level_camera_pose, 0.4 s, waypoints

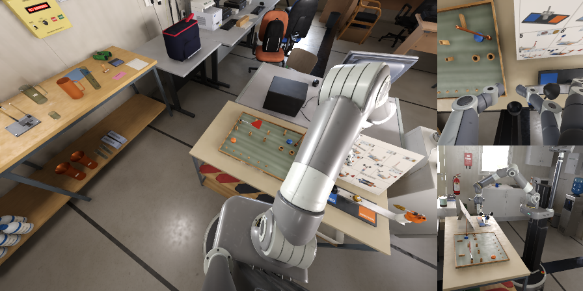R 582 683 418, -7 100 2, 79 7 -61, 23, tips 0 -24 176, 30 122 159, 0 22 178, -30 125 157. Base. Camera 926, 0 85 53, 100 0 0
R645671354493600502579507439023t500500500i500500500m500500500r500500500 B500500500

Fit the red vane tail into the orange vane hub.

R619671380491599505598509481023i500504496
